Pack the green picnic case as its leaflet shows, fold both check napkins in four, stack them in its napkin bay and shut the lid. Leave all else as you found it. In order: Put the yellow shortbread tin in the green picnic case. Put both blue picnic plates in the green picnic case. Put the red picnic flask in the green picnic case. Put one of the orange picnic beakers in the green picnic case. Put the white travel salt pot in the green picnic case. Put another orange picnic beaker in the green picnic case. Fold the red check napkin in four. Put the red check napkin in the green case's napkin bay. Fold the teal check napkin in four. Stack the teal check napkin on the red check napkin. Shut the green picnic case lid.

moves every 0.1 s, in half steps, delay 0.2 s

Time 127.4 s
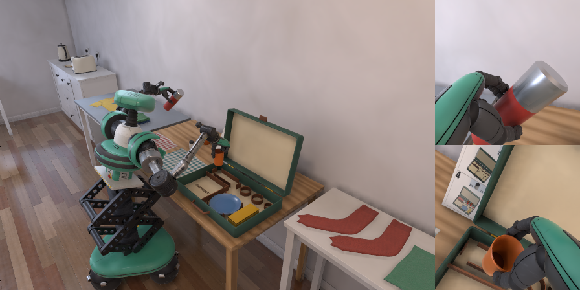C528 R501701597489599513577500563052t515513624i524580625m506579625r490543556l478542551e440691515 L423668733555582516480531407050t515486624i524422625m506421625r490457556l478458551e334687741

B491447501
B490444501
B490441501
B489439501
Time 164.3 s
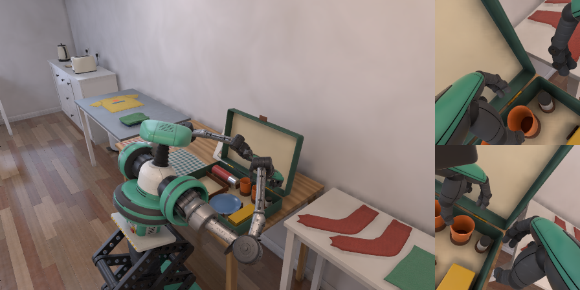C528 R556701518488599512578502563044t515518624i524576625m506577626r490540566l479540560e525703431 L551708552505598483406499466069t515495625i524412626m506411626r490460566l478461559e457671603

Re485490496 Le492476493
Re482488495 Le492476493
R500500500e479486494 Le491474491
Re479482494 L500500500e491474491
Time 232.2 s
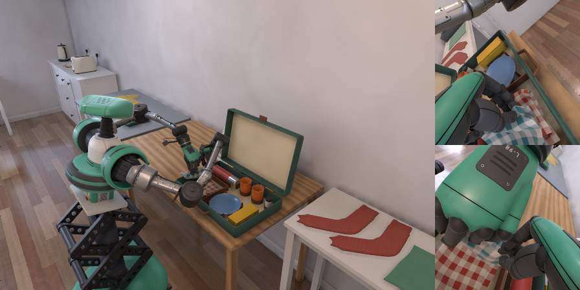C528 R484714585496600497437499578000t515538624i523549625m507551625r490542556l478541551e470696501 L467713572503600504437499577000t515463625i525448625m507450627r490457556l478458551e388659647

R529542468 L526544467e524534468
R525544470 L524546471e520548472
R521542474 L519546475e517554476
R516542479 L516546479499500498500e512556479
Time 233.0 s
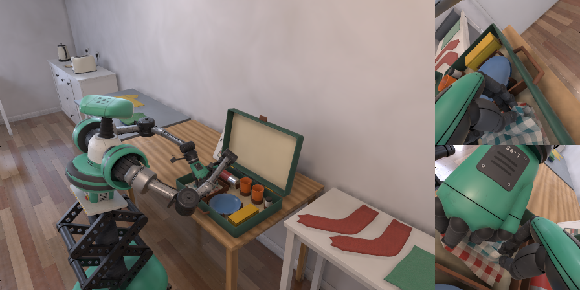C528 R493732573496600497437499578000t514538624i523549625m507551625r490542556l478541551e467698492 L477731561504600504437499577000t515463625i525448625m507450627r490457556l478458551e397676634

Rt500489501i501516501m500515500r500499506l501498505 Lt500509499i501487501m499484499r500502508l501502507
Rt500486501i500517500m500516500r500499504 Lt500513500i501487501m500483500r500501505l500501505
Rt500487501i499512499l500500502 Lt500514501l500501503
Rt500495500i499505499m500504500r500500502l500500502 Lt500506500i500497500m500496500r500500502l500500502
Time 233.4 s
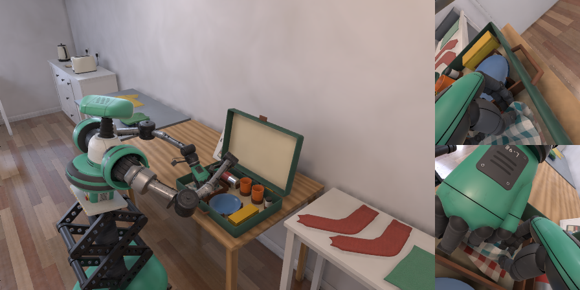C528 R494734573496600497437500578011t515534624i524560626m506561625r490542561l479539556e466699491 L477734560504600503437500577011t515465624i524438625m506440625r490459562l479460556e398680632

Ri500501500r500500502 Lt500501500
R498496501m500499500r500500502l500500502 L498496501m500501500r500500502
R495480507r500500502 L494480505r500500502l501500501
R490466512 L490466512
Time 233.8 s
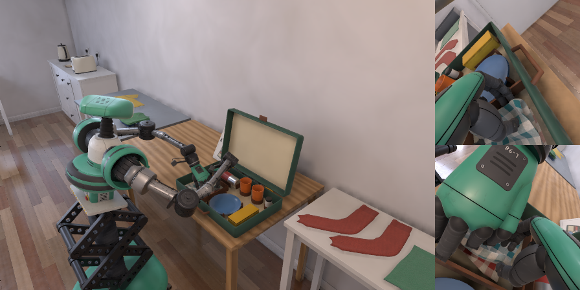C528 R494734573496600497437500578027t515526624i524568625m506568625r490541564l478539558e466699491 L477734560504600503437500577027t515474624i524433625m506432625r490459564l478461558e398680632

R493484508r500499501l501500501 L493484508l500500501
R498516501r500499501 L501516502
R504540494498500501500 L505540493
R507542492 L507542492
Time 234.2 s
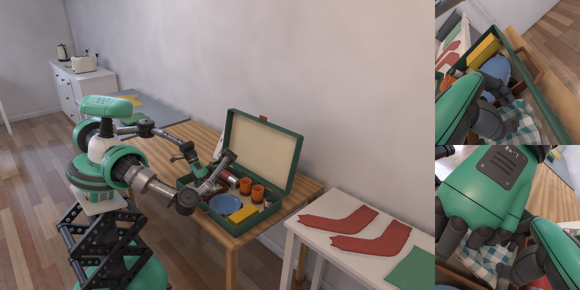C528 R493730574496600497437500578027t515526624i524568625m506567625r490541565l478539559e467698492 L476730561504600503437500577027t515474624i524433625m506433625r490460566l479461559e397678634

R505528496 L504526494
hold
L497500499
hold
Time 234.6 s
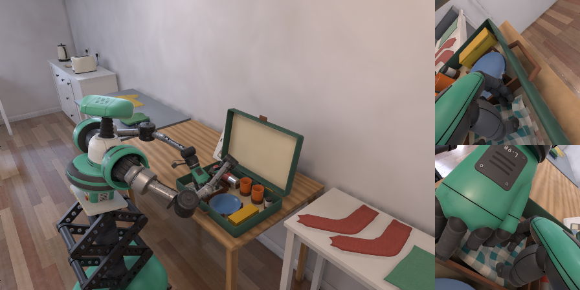C528 R494738573496600497437500578027t515526624i524568625m506567625r490540566l479539560e466700491 L477737560504600503437500577027t515474624i524433625m506433625r490460566l478461560e397682632

L500500500
R499494498 L500494500
R499472498 L500472500e501482502
R500448500 L498448501t500503500i500497500m500497500e502470504
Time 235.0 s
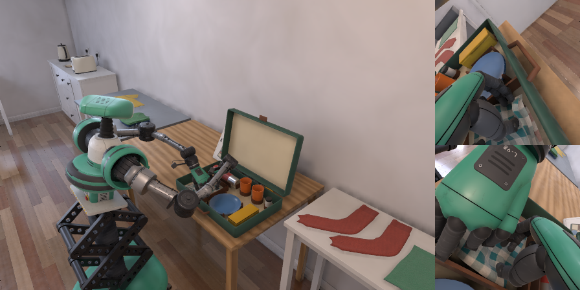C528 R494737573496600497437500578027t515526624i524568625m506567625r490540566l479539560e466700491 L477737560504600503437500577027t515474624i524433625m506433625r490460566l478461560e397682632

R500432500 L496432502t500509500i500491500m500491500e501464506
R502428499501502502500t500497500i500503500m500503500 L490432507t500511500i500489500m500489500e496468515
R512430501504512507500 L467446532e479474544
R523432502506524513500 L440464556i500496500m500496500e457482572
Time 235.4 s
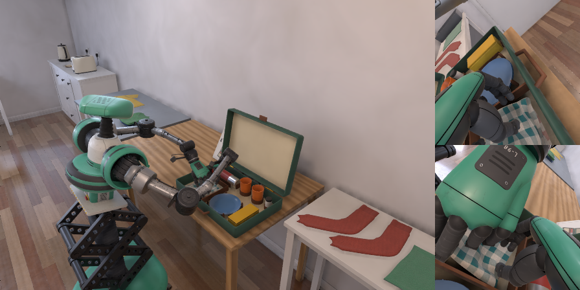C528 R494726573496600497437500578027t515526624i524568625m506567625r490540566l479539560e467698492 L477727560504600503437500577038t515479624i524427625m506427625r490460566l478461560e398677633

R530434501508530516500 L422476569e439488585
R531436500510532515500 L413484572e428492586
R535438499510534515500 L412488574e423494580
R538440499510534515500 L414490575
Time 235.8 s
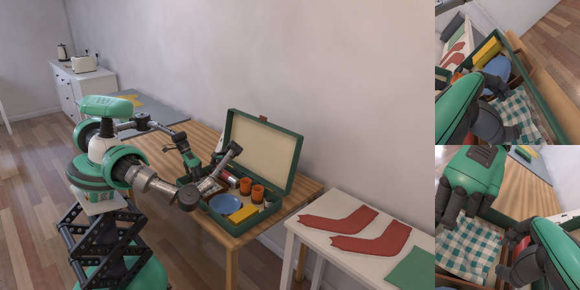C528 R498712573487599503452491587032t515523624i524571625m506570625r490540566l479539560e469694493 L464719571505600503436501577049t515485624i524421625m506421625r490459566l478461560e390673646

R539440499510534515500 L418488578
R539442499510532515500 L421490581
R541442498510532515500 L427492587e402500550
R541442498510534515500 L434490592e399498543
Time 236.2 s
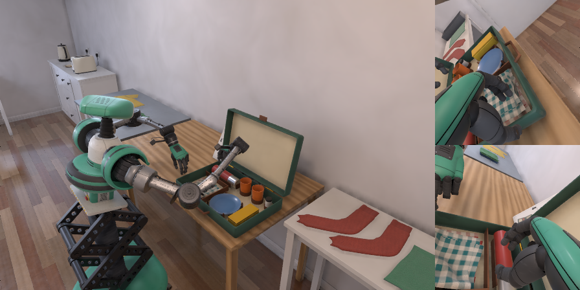C528 R506700574478596514476481595033t515523624i524571625m506570625r490540566l479539560e470691493 L446717587505600503436501577049t515485624i524421625m506421625r490459566l478461560e372672662

R541442498511534517500 L444488599e400500533
R541444498510532515500 L455492600e409504522
R542444500508532516500 L470492593e427502514
R544444499510534515500 L480492577
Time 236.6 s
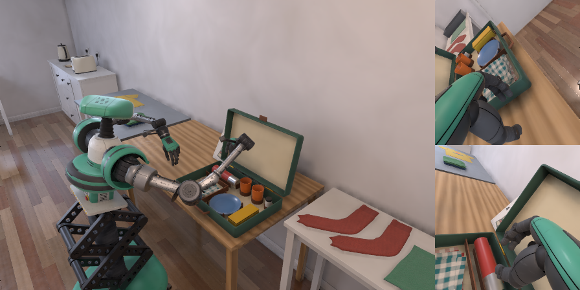C528 R515688574471592527502472596033t515523624i524571625m506570625r490540566l479539560e471688494 L433715607505600503436501577049t515485624i524421625m506421625r490459566l478461560e350673671

R544448499510534515500 L489496546
R544446499510534515500 L497498517
R544446499510532515500
R545446500510532515500e505476506
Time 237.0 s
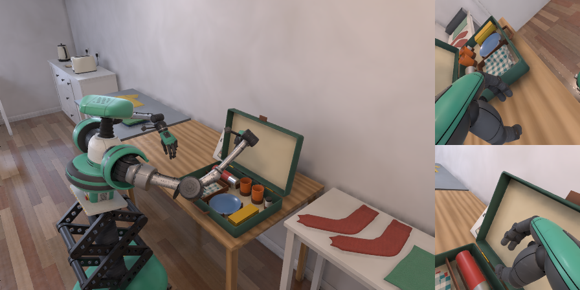C528 R523677574469587538525469592033t515523624i524571625m506570625r490540566l479539560e472684495 L429713619505600503437501577049t515485624i524421625m506421625r490459566l478461560e338673673

R544446503510534515500e504474505
R544448503510534515500
R544448503510534515500
R546450502510534515500
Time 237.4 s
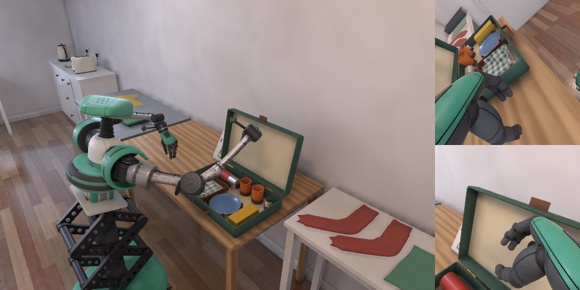C528 R532666575469580551549468581033t515523624i524571625m506570625r490540566l479539560e473679497 L429713620504600503437500577049t515485624i524421625m506421625r490459566l478461560e338673673

R546450504510534515500
R546450509510534515500
R546450511510534515500
R545452514510534515500
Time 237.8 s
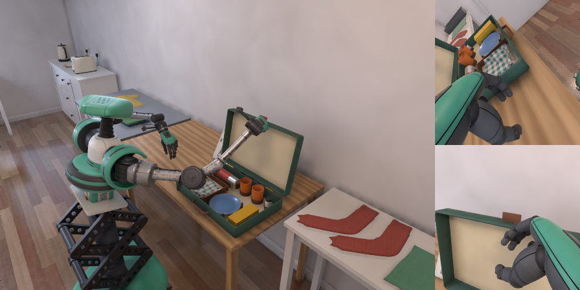C528 R543654577475572564573471561033t515523624i524571625m506570625r490540566l479539560e475674501 L429713620504600503437500577049t515485624i524421625m506421625r490459566l478461560e338673673

R546454517510534515500
R546456522510532515500
R542462526510532515500
R536470529508530512500
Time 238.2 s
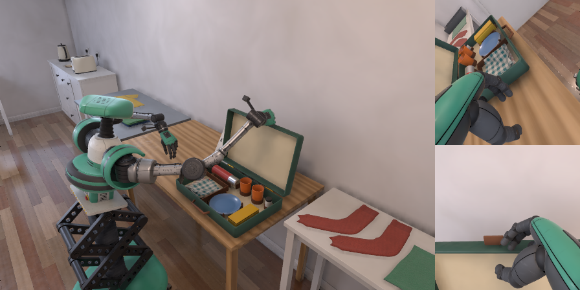C528 R553644580483565574589477540033t515523624i524571625m506570625r490540566l479539560e475667507 L429713620504600503437500577049t515485624i524421625m506421625r490459566l478461560e338673673

R523482520505520506500
R509492509
hold
hold
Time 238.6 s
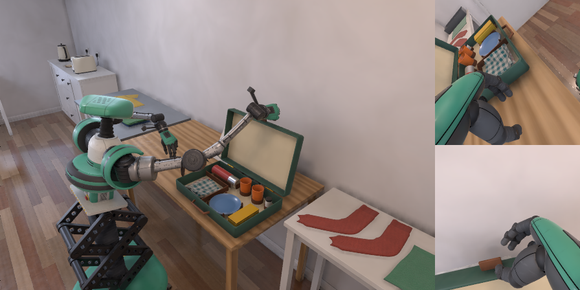C528 R560638585491561579595482524033t515523624i524571625m506570625r490540566l479539560e475661514 L429713620504600503437500577049t515485624i524421625m506421625r490459566l478461560e338673673

R497516517
R494530534
R494534543
R494530538
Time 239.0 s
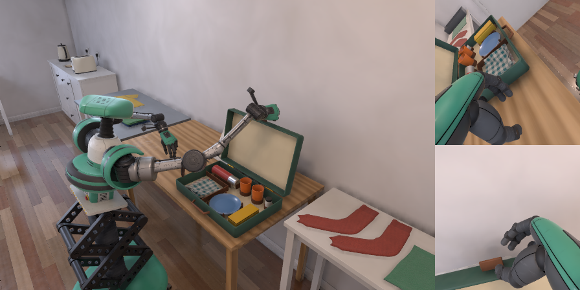C528 R560639586492560579596482523033t515523624i524571625m506570625r490540566l479539560e475662514 L429713620504600503437500577049t515485624i524421625m506421625r490459566l478461560e338673673

R496526533
R495522527
R497512517
hold
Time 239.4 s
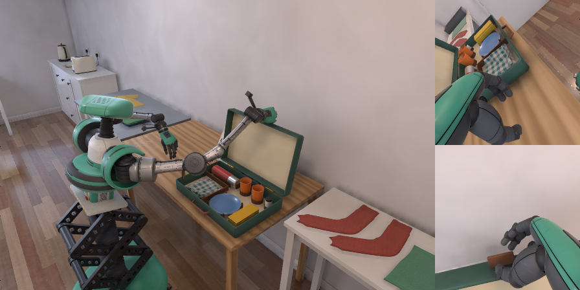C528 R559646595492561579596482523033t515523624i524571625m506570625r490540566l479539560e476667516 L429713620504600503437500577049t515485624i524421625m506421625r490459566l478461560e338673673

hold
Rt500503500i500497500m500498500
Rt500505500i500494500m500492500
Rm500496500
Rt500504500i500494500m500495500
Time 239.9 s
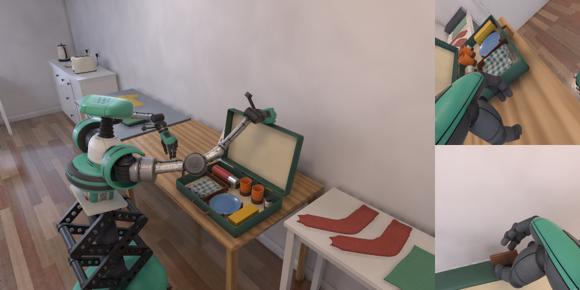C528 R558648597492561579596482523032t515523624i524570626m506570625r490540566l479539560e476668516 L429713620504600503437500577049t515485624i524421625m506421625r490459566l478461560e338673673

Rt500503500i500495500m500496500
Rt500503500
Rt500504500
Rt500502500i499498500
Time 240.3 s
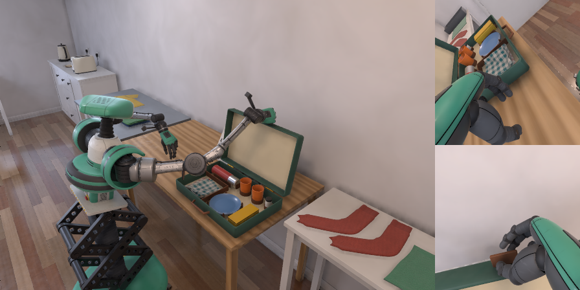C528 R558648597492561579596482523019t515529624i524563626m506563625r490540566l479539560e476668516 L429713620504600503437500577049t515485624i524421625m506421625r490459566l478461560e338673673

Rt500506499i499496499m500497499r500500498l500500498
Rt500501500i500499500m501500500r500499500l500500499
Ri500501500r500500501l500500501
Rm500501501r500500501l500500501
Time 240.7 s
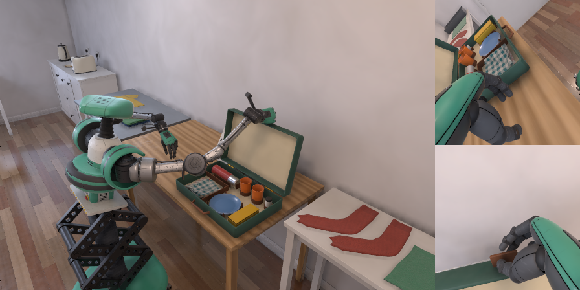C528 R558648597492561579596482523012t515533624i523559625m506560625r490540566l479539559e476668516 L429713620504600503437500577049t515485624i524421625m506421625r490459566l478461560e338673673

hold
hold
R478494482505494496500e500518464
R455488462509490491500e498536428
R433488441512486488500
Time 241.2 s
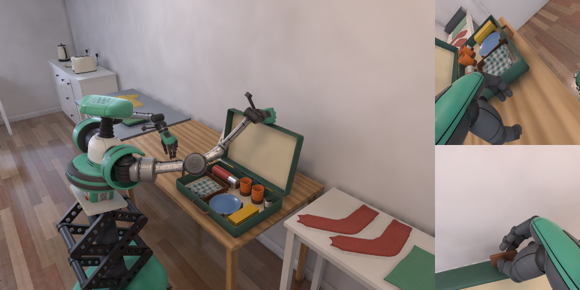C528 R558648597492560579595482524013t515533624i523560625m506561626r490540566l478539560e476668516 L429713620504600503437500577049t515485624i524421625m506421625r490459566l478461560e338673673

R423490433513484485500m500498499
R417496431512482483500
R416502432512480483500m500497498
R417510434510480484500
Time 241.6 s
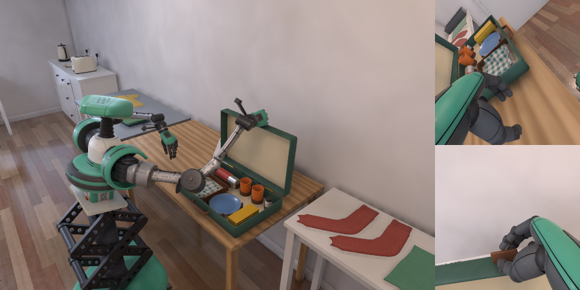C528 R545645585490554583591470530014t515533624i524561626m506562626r490540566l478539560e474677498 L429713620504600503437500577049t515485624i524421625m506421625r490459566l478461560e338673673

R421514438510482484500e443500392
R441512456507486488500e449482414
R460508473505490491500e459472440
R473508482502492495500e467464456
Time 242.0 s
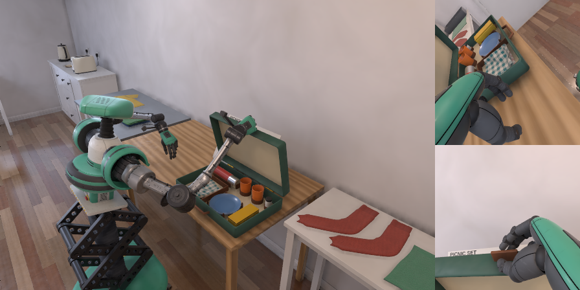C528 R529647572487549586582457537013t515533624i523561626m506560625r490540566l478539560e464681475 L429713620504600503437500577049t515485624i524421625m506421625r490459566l478461560e338673673

R471506494501490493500e483494479
R471506490501490493500m500500501e503566516
R479510479502494495500e503594525
R482514469505498496500
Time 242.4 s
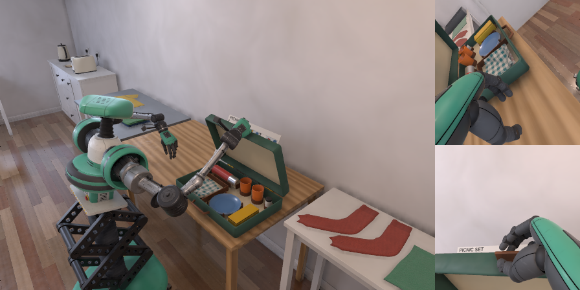C528 R522648569484549586577452542013t515533624i523561625m506560625r490540566l478539560e457676466 L429713620504600503437500577049t515485624i524421625m506421625r490459566l478461560e338673673

R458522460505492488500
R435532449505486482500
R429544441505484478500
R430550443505484478500
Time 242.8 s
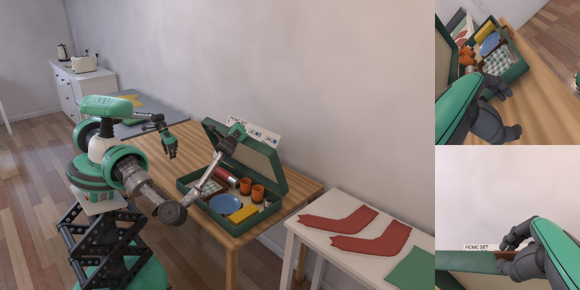C528 R517651563484547587573447542013t515533624i523561625m506561626r490540566l478539560e456694469 L429713620504600503437500577049t515485624i524421625m506421625r490459566l478461560e338673673

R433558446505484478500
R435562449504484476500
R437566453503486474500
R441570456503486474500
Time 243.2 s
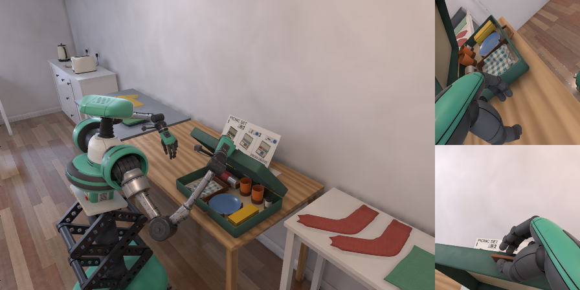C528 R503662551483546587560434546013t515532624i523560625m506560626r490540566l478539560e444715473 L429713620504600503437500577049t515485624i524421625m506421625r490459566l478461560e338673673

R444576458501486475500e431552523
R449580460501486475500t500502500e433544522
R454582465500488473500e434538525
R458586469500490473500t500503500e436532524
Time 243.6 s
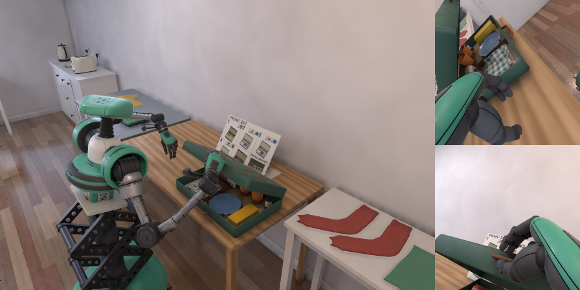C528 R489679540485547587541423549014t515531625i523560625m506560626r490540566l478539560e429729478 L429713620504600503437500577049t515485624i524421625m506421625r490459566l478461560e338673673

R462590472500490473500t500504499e436522515
R466592476500492473500m500501500e443518515
R473584482501492475500e455514517
R480572487501494479500t500504499
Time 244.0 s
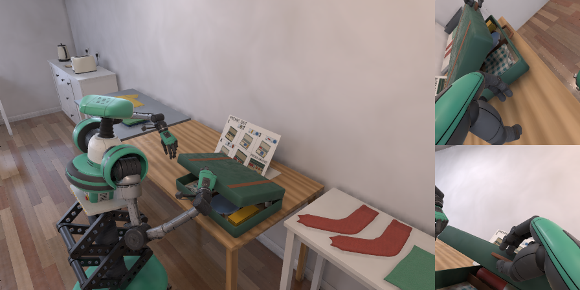C528 R480698533489549587522416550014t515531625i523560625m506560626r490540566l478539560e414736483 L429713620504600503437500577049t515485624i524421625m506421625r490459566l478461560e338673673

R487556491498496483500
R490548494498498487500
R494544496499498489500t500504499e484498494
R494544496501498488500e482492482
